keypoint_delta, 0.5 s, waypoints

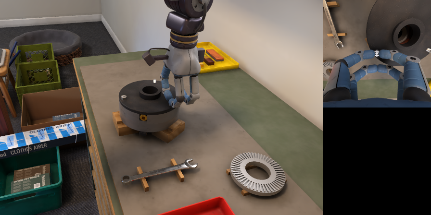R 55 375 584, -1 100 0, -34 0 94, 7, tips 19 -12 131, 18 11 131, -18 6 129, -18 -6 129. Base. Camera 483, 2 56 83, 100 -4 0

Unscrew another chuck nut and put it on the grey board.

R498500487477501495527501506t500496500i500505500m500504500r500496500 B500500500
